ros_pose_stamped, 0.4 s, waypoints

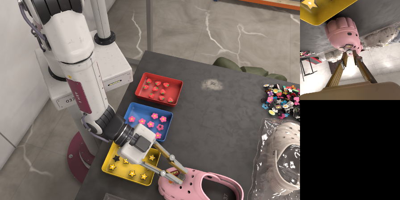R 572 149 120, 74 51 -44, -52 85 12, 21. Camera 752 -25 829, -52 25 -82, 45 89 -1
pose: {position: {x: 0.5720, y: 0.1487, z: 0.1202}, orientation: {x: -0.199, y: 0.825, z: 0.193, w: 0.492}}
gripper: {position: 0.0215}

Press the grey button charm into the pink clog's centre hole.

pose: {position: {x: 0.5731, y: 0.1503, z: 0.1156}, orientation: {x: -0.200, y: 0.826, z: 0.199, w: 0.488}}
gripper: {position: 0.0009}
